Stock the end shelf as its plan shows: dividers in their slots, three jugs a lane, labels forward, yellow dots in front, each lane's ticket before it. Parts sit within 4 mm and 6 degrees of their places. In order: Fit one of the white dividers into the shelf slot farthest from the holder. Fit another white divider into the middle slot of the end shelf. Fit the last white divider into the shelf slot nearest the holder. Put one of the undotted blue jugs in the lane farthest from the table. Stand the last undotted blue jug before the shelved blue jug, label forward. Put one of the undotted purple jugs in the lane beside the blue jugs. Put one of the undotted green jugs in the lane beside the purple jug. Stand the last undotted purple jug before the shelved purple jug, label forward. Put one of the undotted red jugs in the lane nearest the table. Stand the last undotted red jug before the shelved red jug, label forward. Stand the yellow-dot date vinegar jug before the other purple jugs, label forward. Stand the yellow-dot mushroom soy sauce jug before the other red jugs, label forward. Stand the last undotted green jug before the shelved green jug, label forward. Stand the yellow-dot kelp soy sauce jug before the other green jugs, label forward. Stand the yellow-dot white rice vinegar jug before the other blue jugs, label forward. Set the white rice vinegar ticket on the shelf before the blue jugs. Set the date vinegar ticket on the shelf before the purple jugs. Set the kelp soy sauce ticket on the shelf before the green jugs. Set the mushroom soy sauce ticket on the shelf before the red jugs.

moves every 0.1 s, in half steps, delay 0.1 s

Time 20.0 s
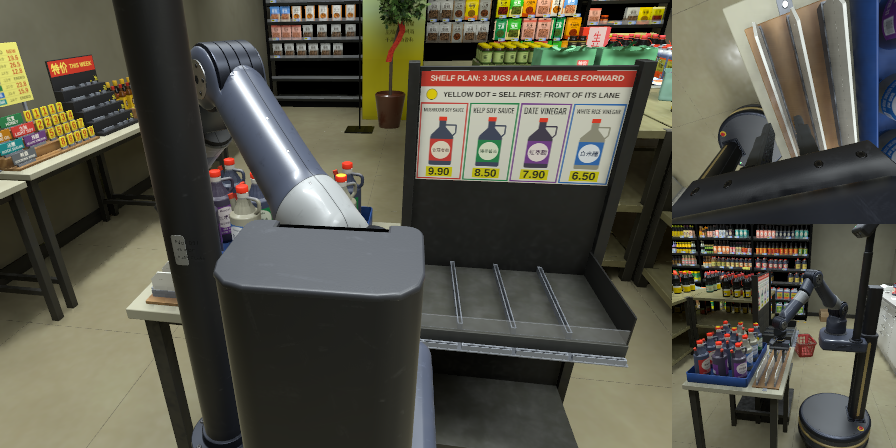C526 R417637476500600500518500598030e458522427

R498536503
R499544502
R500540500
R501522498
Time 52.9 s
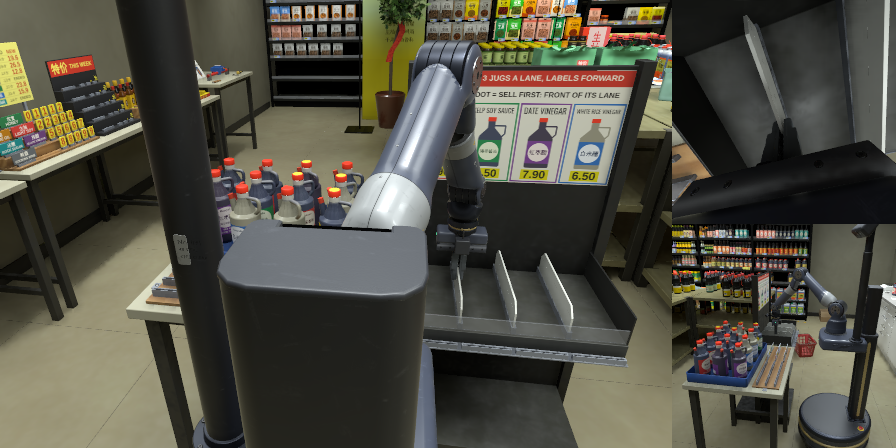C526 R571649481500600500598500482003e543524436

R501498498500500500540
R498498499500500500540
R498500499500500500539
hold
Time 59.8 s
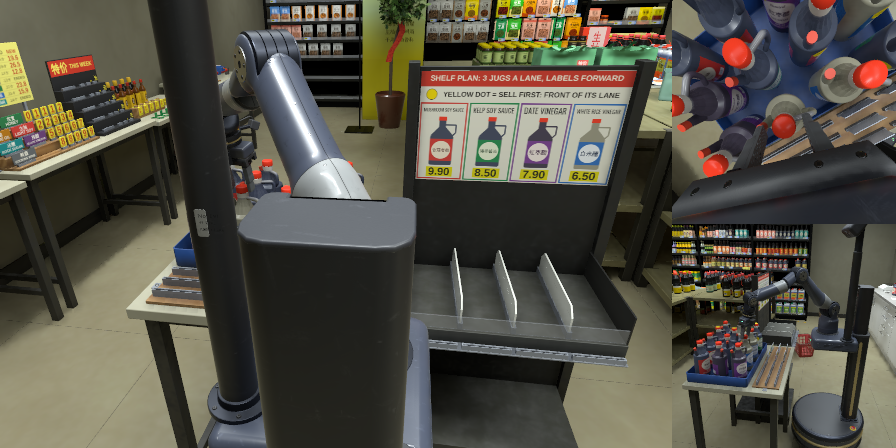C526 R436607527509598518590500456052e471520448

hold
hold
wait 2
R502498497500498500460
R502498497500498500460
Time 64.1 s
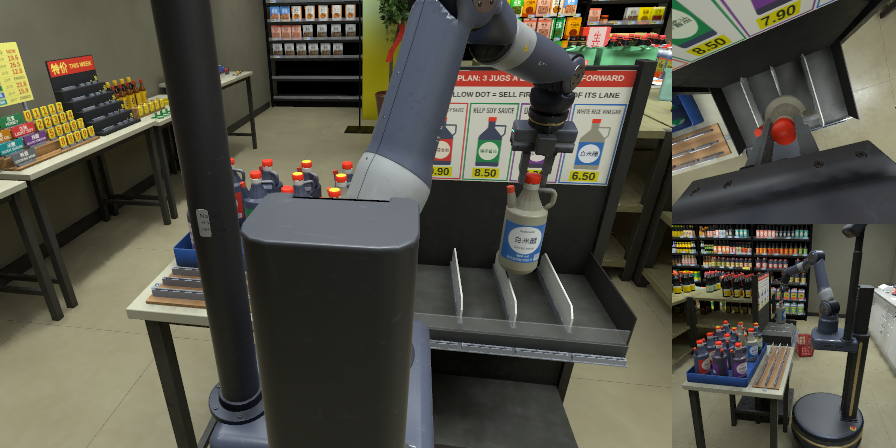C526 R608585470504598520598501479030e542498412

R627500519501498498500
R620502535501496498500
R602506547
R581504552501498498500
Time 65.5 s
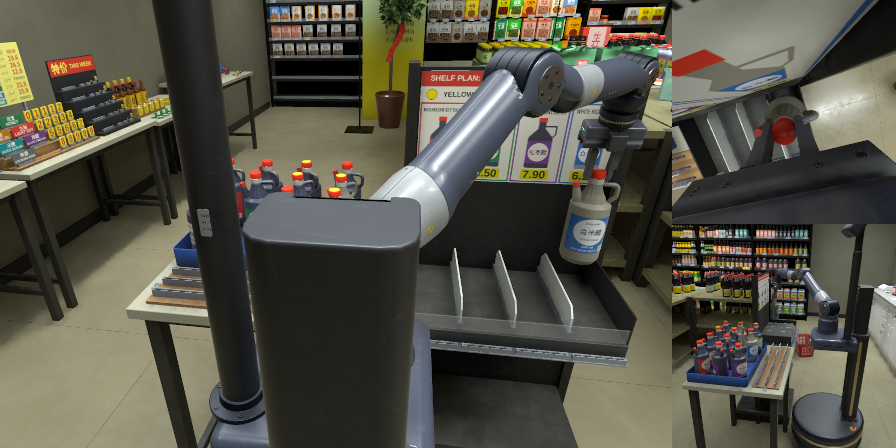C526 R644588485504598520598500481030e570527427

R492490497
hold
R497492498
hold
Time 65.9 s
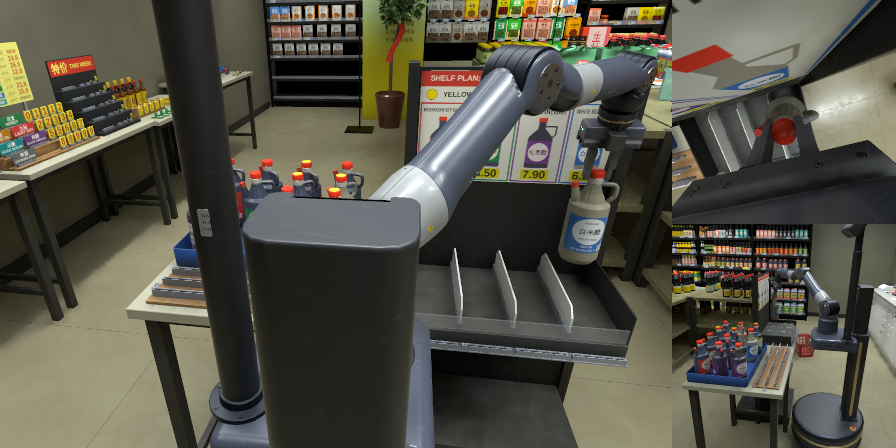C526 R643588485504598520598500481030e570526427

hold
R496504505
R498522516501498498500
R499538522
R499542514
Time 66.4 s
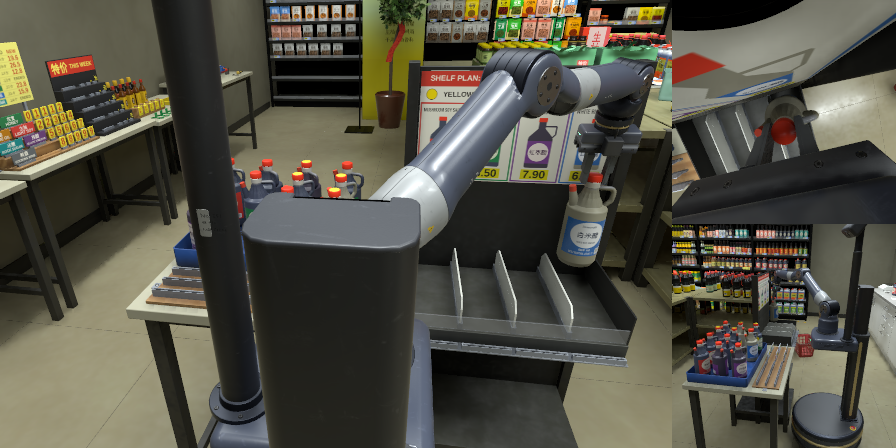C526 R643594488504598520598499482030e570529429

R498544506
R497544500
R496538499
R496530499
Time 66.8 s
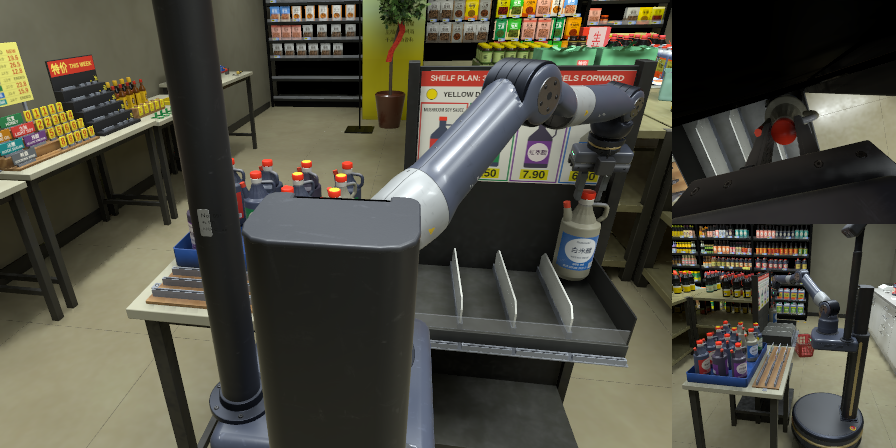C526 R643605489504598520598499482030e572532431

R497524498
R497516498
R500506497
hold
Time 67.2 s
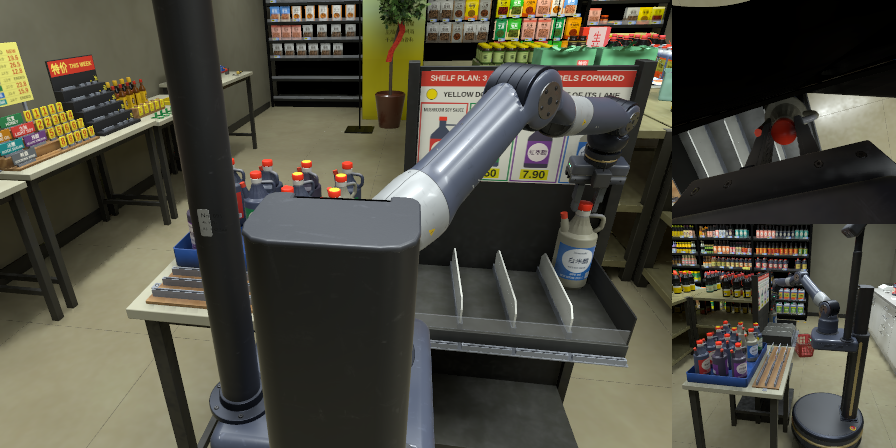C526 R643610490504598520598500482030e573533431

hold
R497496498500500500500
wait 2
R497500498500500500522
hold
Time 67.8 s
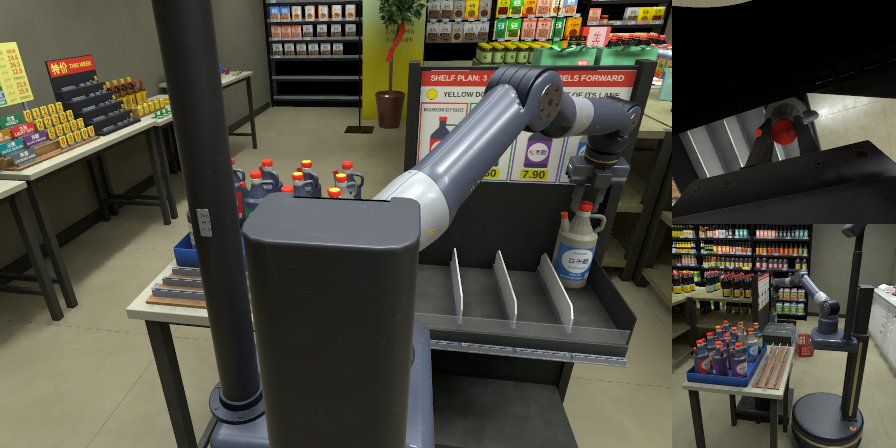C526 R643610490504598521598500482036e573534431

hold
hold
hold
hold
R497492498
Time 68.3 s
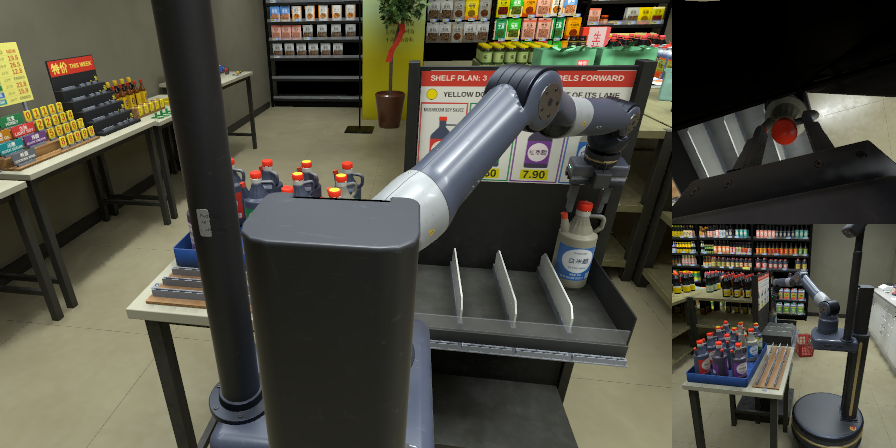C526 R643610490504598520598500482052e573534431

R496466492
R487442488
R449440488
R408456490497500500500
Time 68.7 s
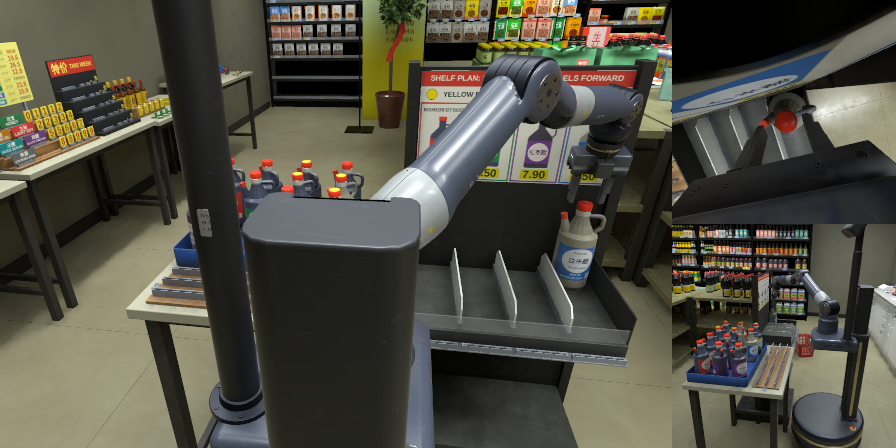C526 R639601488504598520598500482052e568525429

R382474496
R371490500497498500500
R368498501496498502500
R368498501496500502500
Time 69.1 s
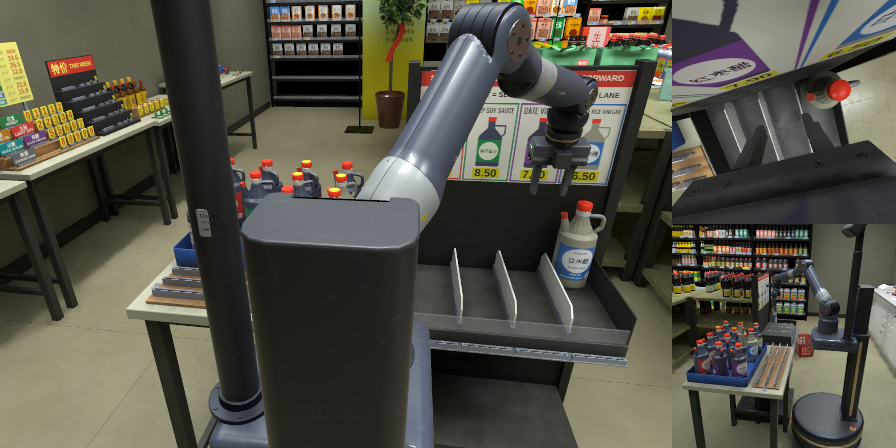C526 R612598488504598518599500483052e551508425

R368498501494500501500
R371498500494500501500
R370500502496500502500
R370500502496500502500
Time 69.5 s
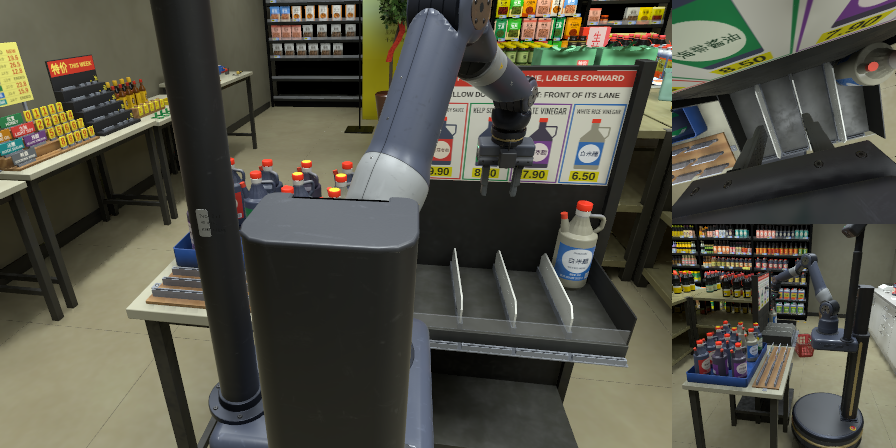C526 R584598488503599515598499482052e535499422

R372498506495500504500
R371498510495500504500
R372500516494500501500
R373500521494500501500
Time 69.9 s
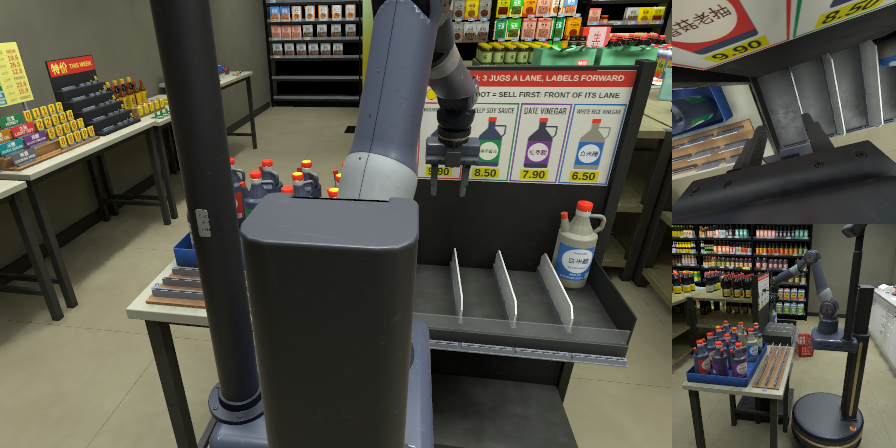C526 R555598491503599511598499482052e523495420

R376500528495500504500
R378500532495500504500
R379500538496500502500
R378500542496500502500
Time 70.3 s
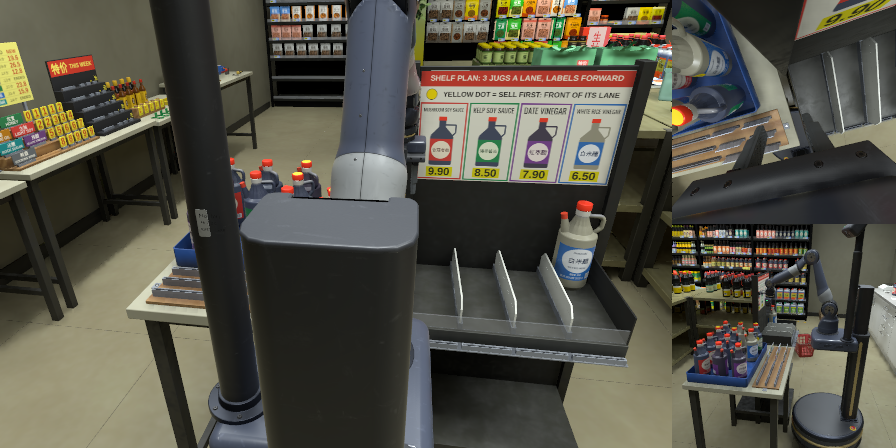C526 R525598499502600507598499482052e514495423

R381500545496500502500
R381500547496500502500
R381500547496500502500
R380500546496500502500
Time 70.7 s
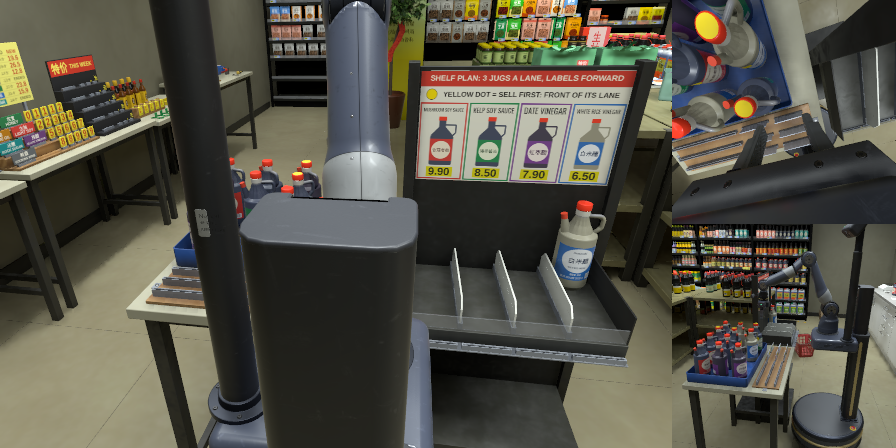C526 R502598508502600503598499482052e504499432

R381500545496500502500
R387500544498500503500
R396500541498500503500
R415500532
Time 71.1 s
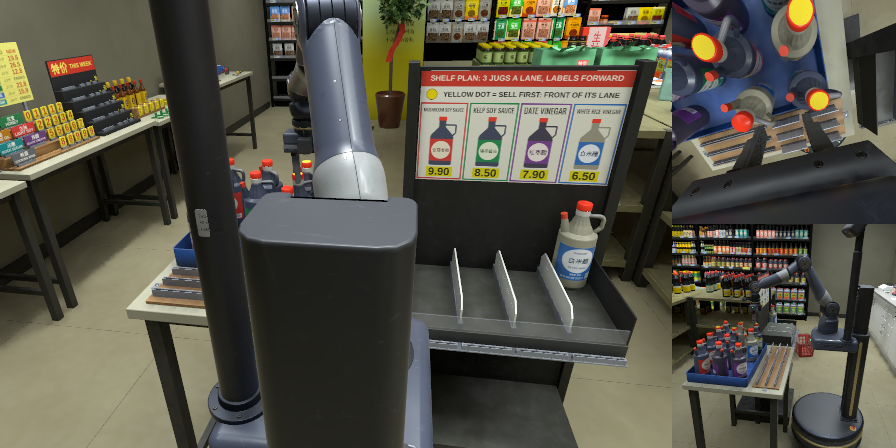C526 R477598517501600500598499482052e494506441

R435500525
R455498517
R480498507499500502500
hold
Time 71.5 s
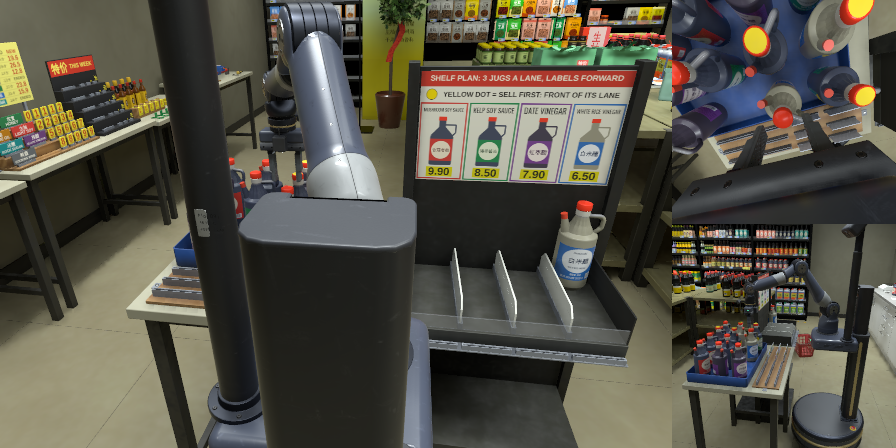C526 R466599521500600499598500482052e489511446

hold
hold
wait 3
R504498498
R507498498
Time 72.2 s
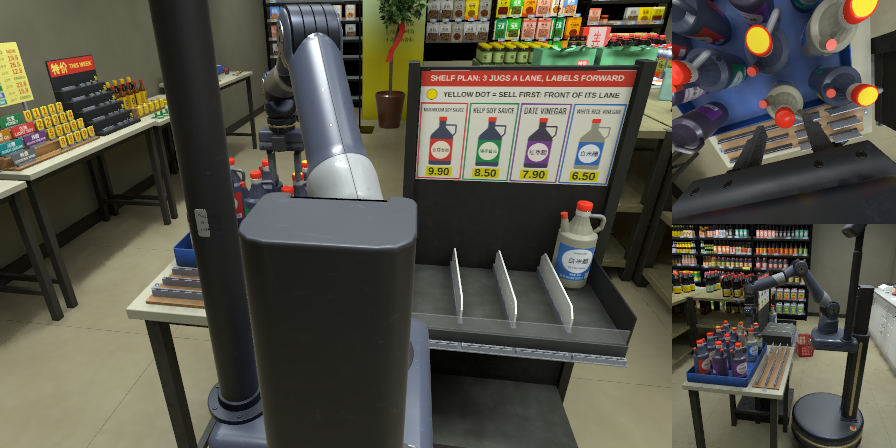C526 R466599521500600499598500482052e489511446

hold
hold
hold
R503520500
R504540498
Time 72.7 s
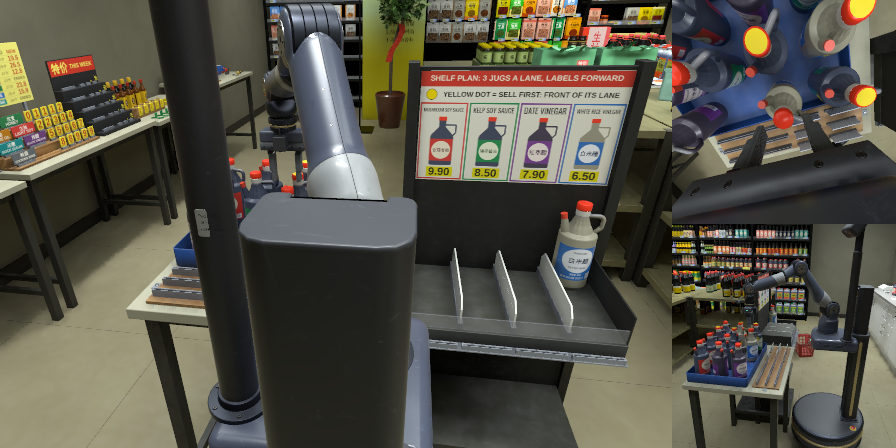C526 R467599522500600500598500482052e489511446

R502548497
R502540497
R501522498
hold
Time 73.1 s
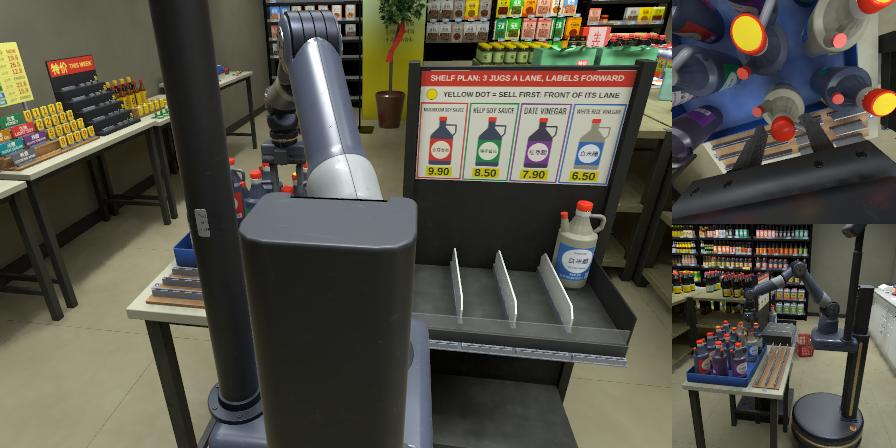C526 R467609522500600499598500482052e489513449

hold
R502498497
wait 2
R501498498500500500460
R501498498500500500460
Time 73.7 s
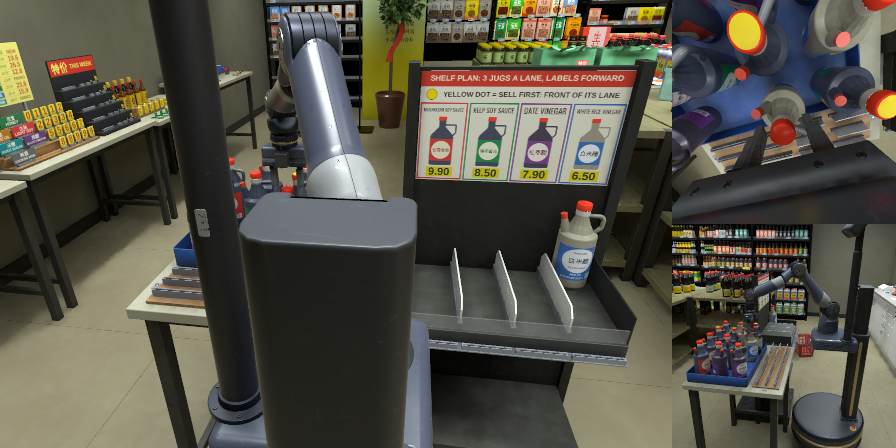C526 R467609522500600499598500482047e489513449

R502500497500500500460
R502498497500500500462
hold
hold
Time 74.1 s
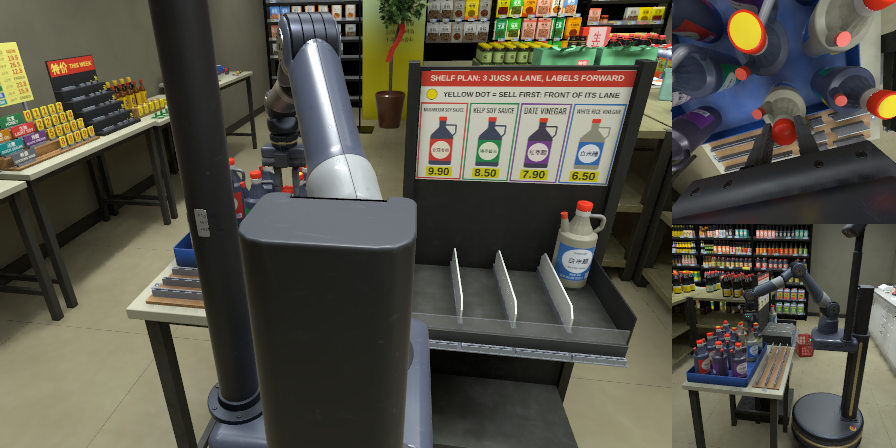C526 R467609522500600499598500482030e489513449

R502494497
R502470497
R502436497
R501398498
R504380488
R518404449502494501500
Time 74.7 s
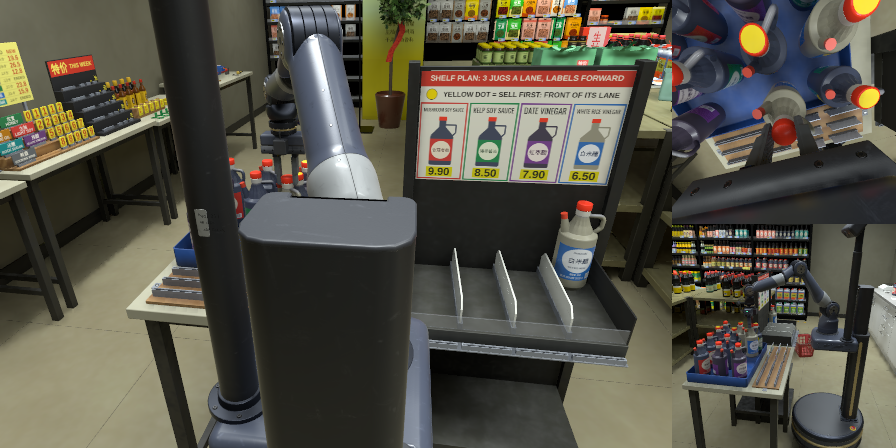C526 R467594521500600498598499482030e490508443

R533448408502490501500
R551478389500490500500
R565488394500490500500
R586494409498488499500
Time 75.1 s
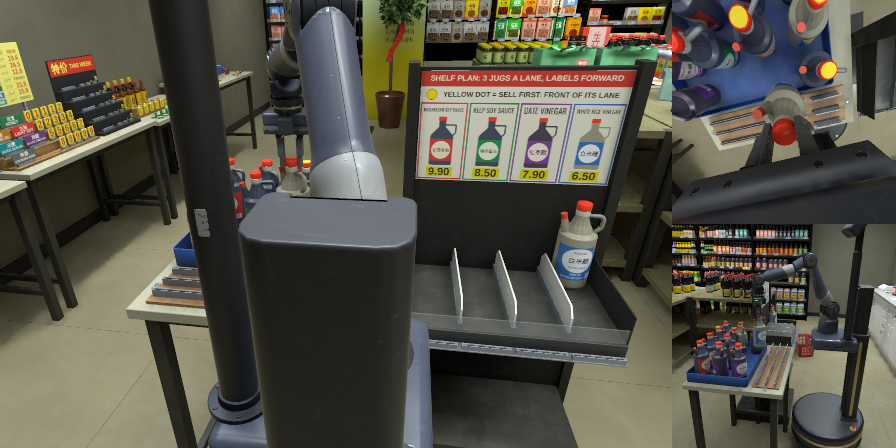C526 R475585502500600500599500488030e497495423

R602494428498488499500
R615494448500488500500
R623494461500486500500
R626494470498486499500
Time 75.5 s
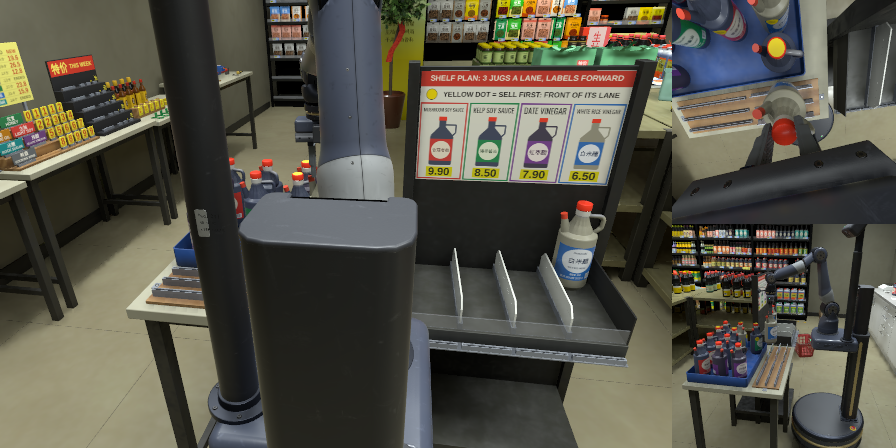C526 R498585488499600500600501498030e505490410

R625494477498486499500
R627494479500486500500
R627494479500484500500
R627492479501484498500
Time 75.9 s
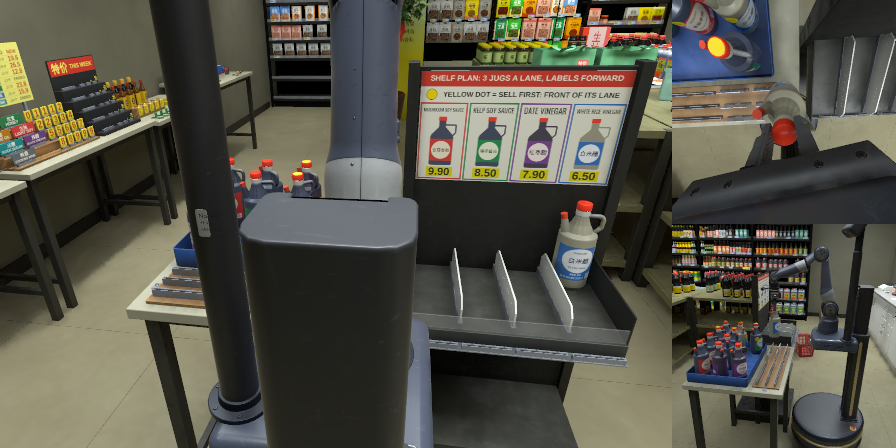C526 R525585482499600500600501509030e511490408

R627494479501484498500
R625494477500484500500
R627494479498486499500
R629494480498486499500
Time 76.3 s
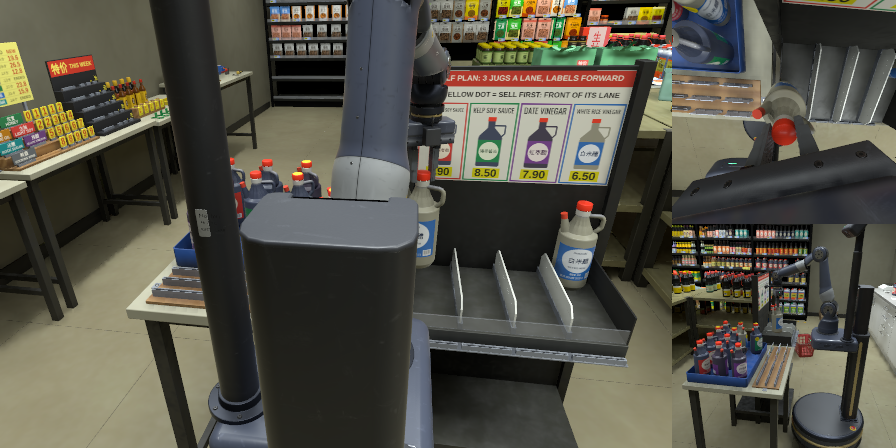C526 R552585477499600500598501521030e519491409

R626496480500484500500
R627494479501484498500
R628494477501486498500
R625494477500486500500
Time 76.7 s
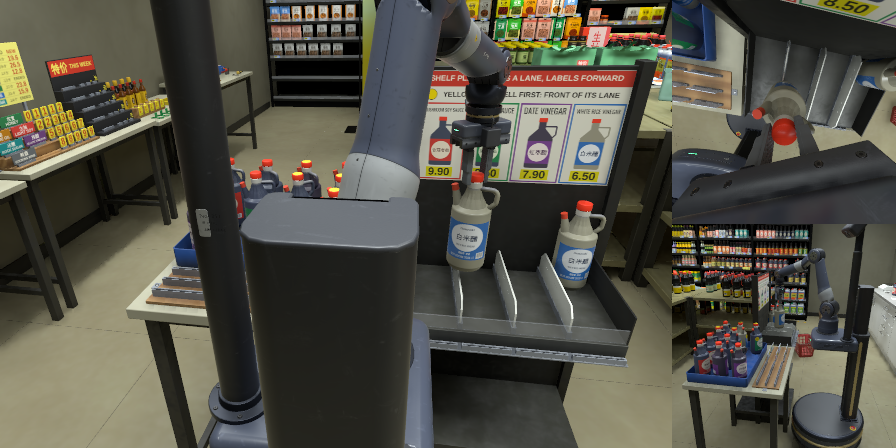C526 R579585473500600500595500532030e530494413

R629496480500486500500
R627496479501488498500
R625496477501488498500
R624498479501488498500
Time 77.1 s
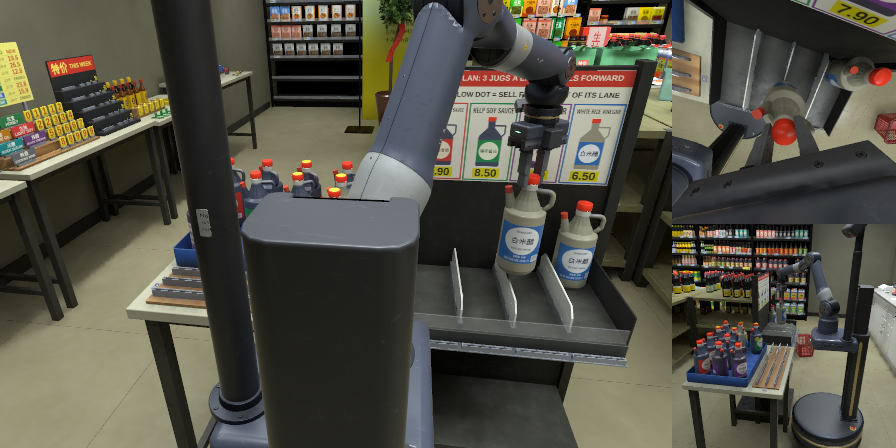C526 R606585468500600500591500541030e546502417

R622502482501490498500
R608504484500492497500
R588504488500494497500
R563504491500496500500
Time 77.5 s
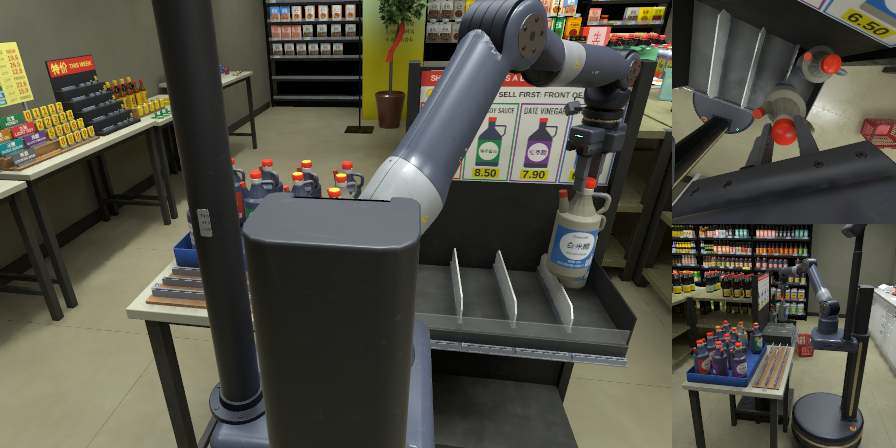C526 R631587464500600500588500548030e562514421

R544502495
R521498498501498498500
hold
R494492498500500500500
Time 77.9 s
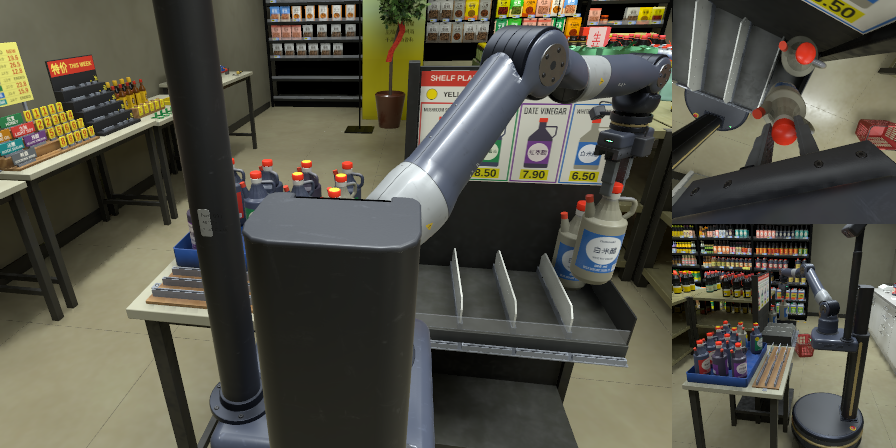C526 R640589464501600500587499550030e567519421

hold
hold
R498492499
hold
hold
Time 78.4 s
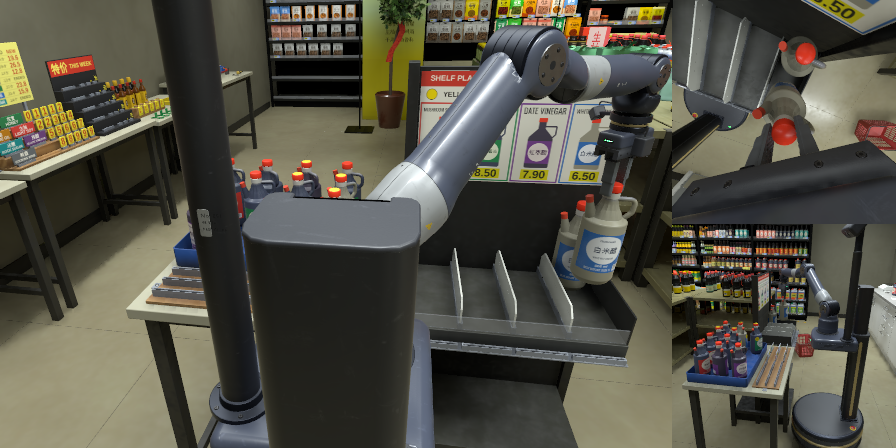C526 R640588464500600500587500550030e567519421

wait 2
R494492498
hold
R494492498
hold
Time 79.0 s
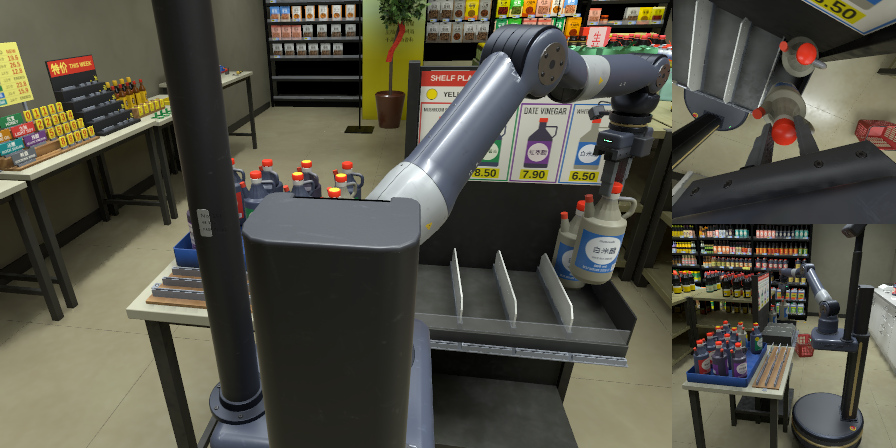C526 R639588464500600500587500550030e567519421

hold
R497512508
R495532516501500498500
R494544515
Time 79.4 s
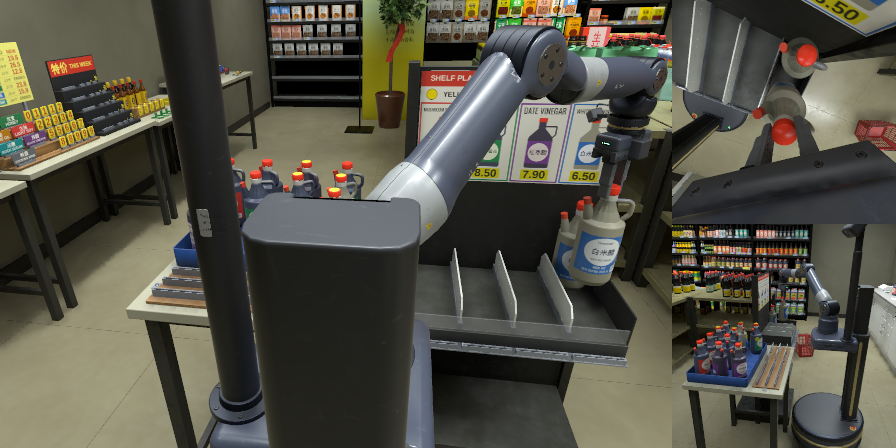C526 R639593466501600501587499550030e567520422

R496542509
R496544505
R496542502
R496536499
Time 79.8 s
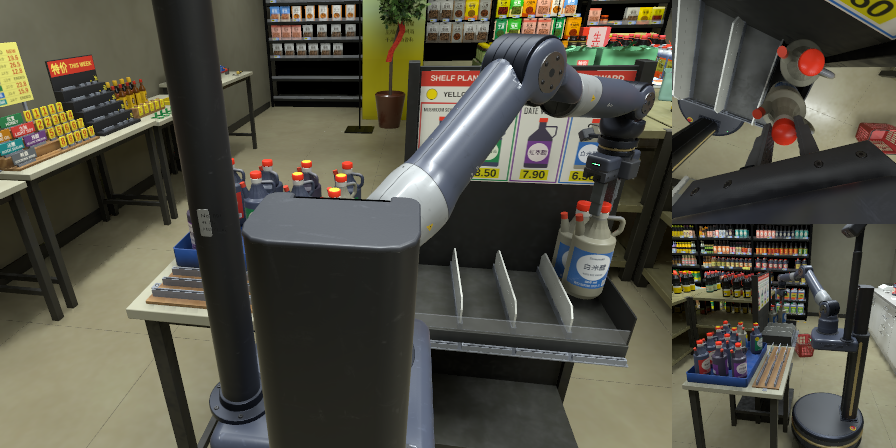C526 R639604467501600501587499550030e568523424

R498526499
R498518499
R497512498
R497502498
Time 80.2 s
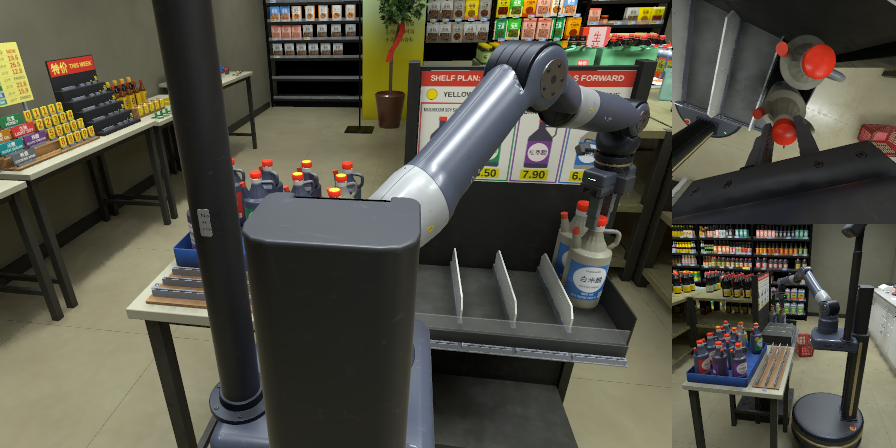C526 R639610467501600501587499550030e570525425

hold
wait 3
R497500498500500500522
hold
hold
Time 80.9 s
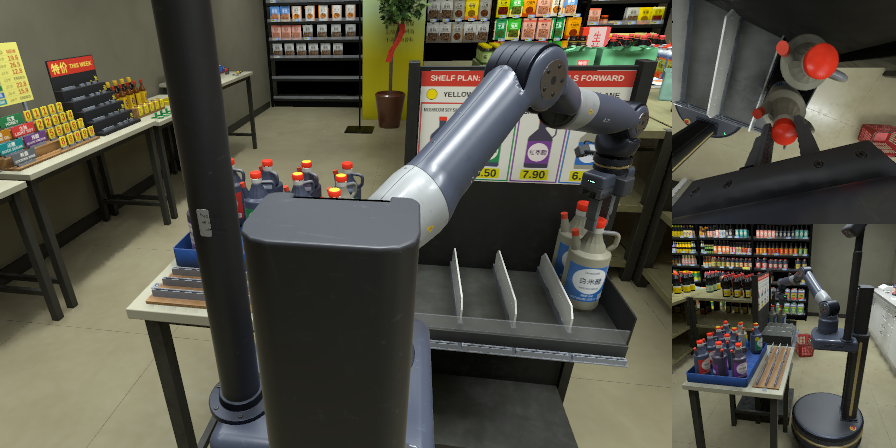C526 R639610467501600501587499549040e570525425

R498500499
hold
hold
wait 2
R498482499
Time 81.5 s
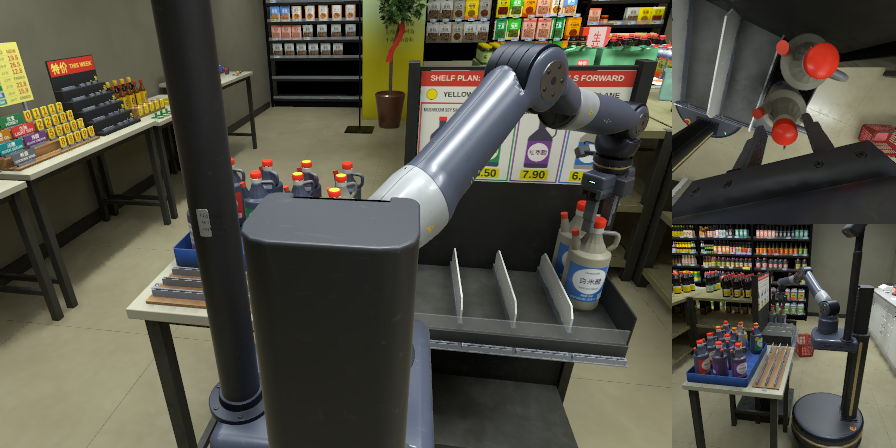C526 R639610467500600500587499550052e570525425

R498454499
R475438504500502500500
R435444515500508500500
R400462526502512501500
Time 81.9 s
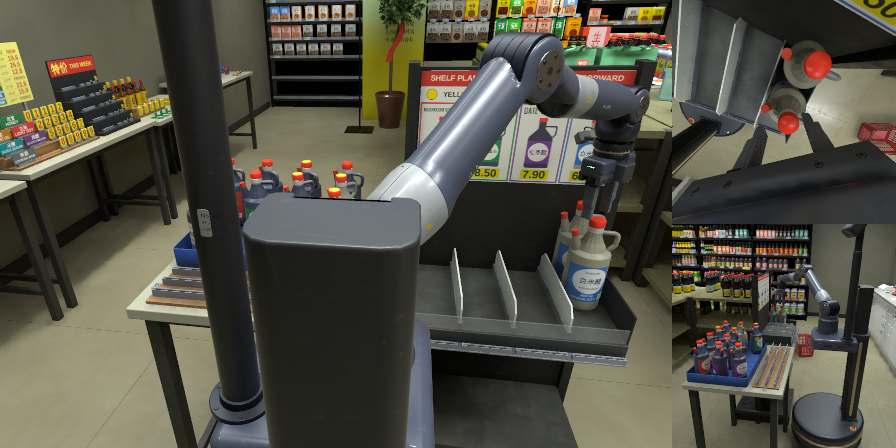C526 R633600469501600501588499547052e564518424

R382482533503514500500
R376496534503514502500
R375498533503514502500
R375498533503516502500
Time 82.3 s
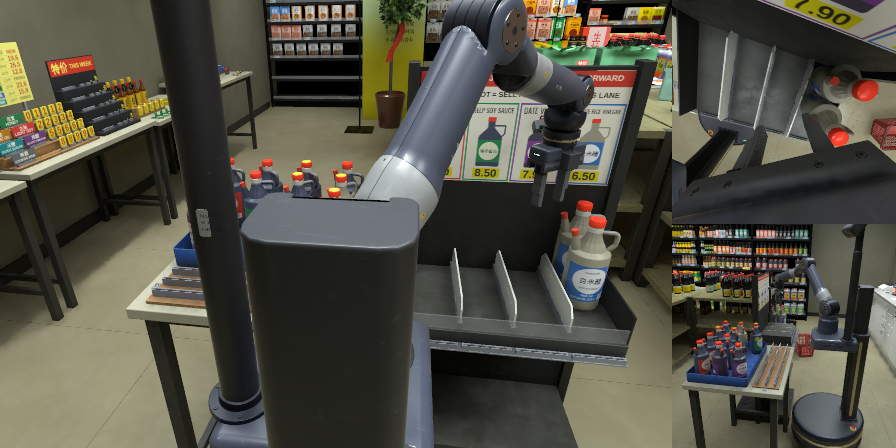C526 R607598476500600503593499537052e548506423

R375498533503518502500
R376500534503520502500
R376500534503520502500
R376500534504520501500
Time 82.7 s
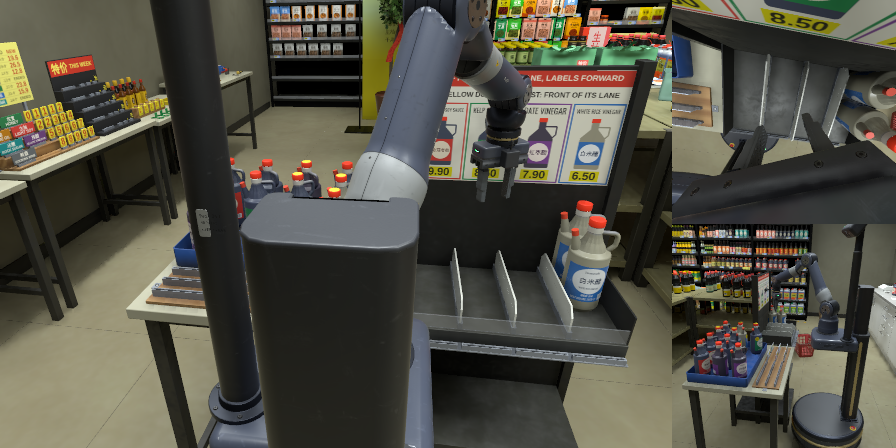C526 R579598484500600505597499523052e534499422

R376500534504520501500
R376498534503520502500
R379498533505522504500
R378500535506522502500
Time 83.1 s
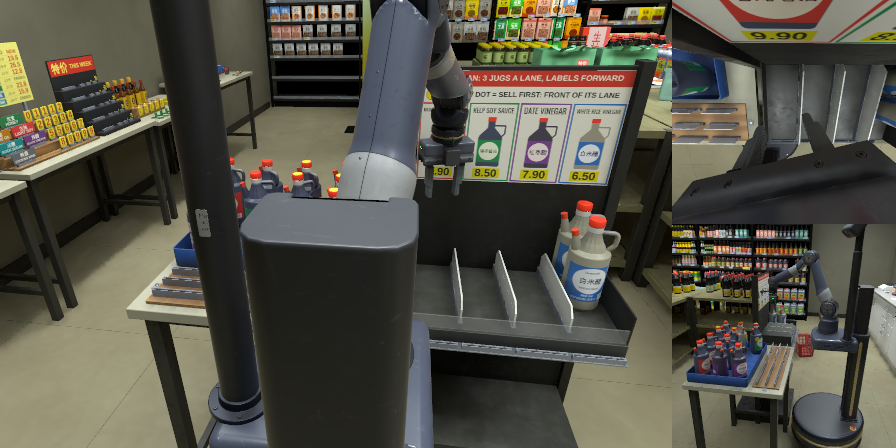C526 R549598493500600508600499506052e522495421

R379500533504522501500
R376500534504522501500
R379500533504522501500
R381498535504522501500
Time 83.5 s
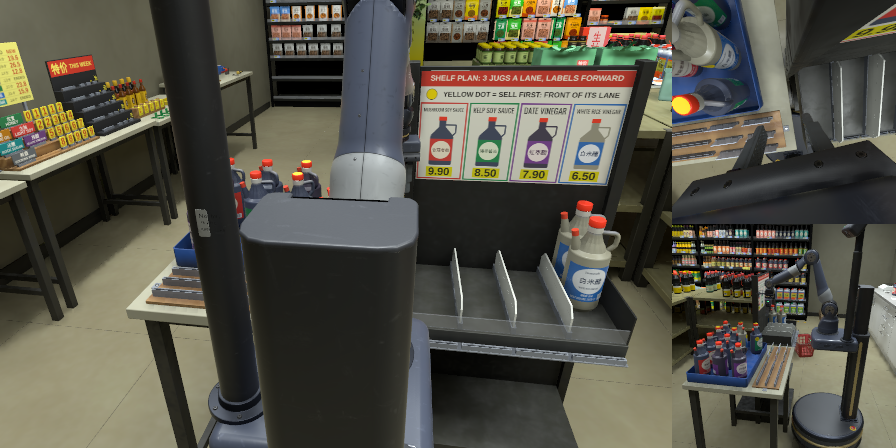C526 R525598499502599511600499491052e513495423

R378498535506522502500
R378500535506522502500
R379500533504522501500
R378500535504520501500
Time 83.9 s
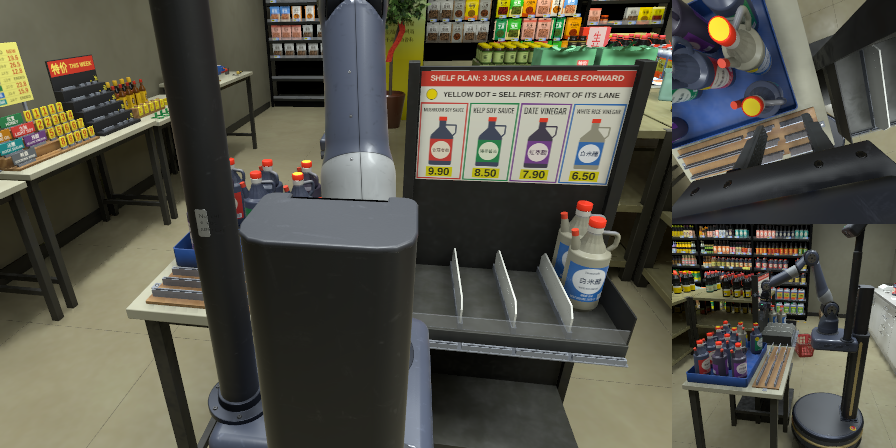C526 R499598507505599513597499475052e503496427

R378500535504520501500
R379500533504520501500
R379500533503520500500
R380498532503518500500
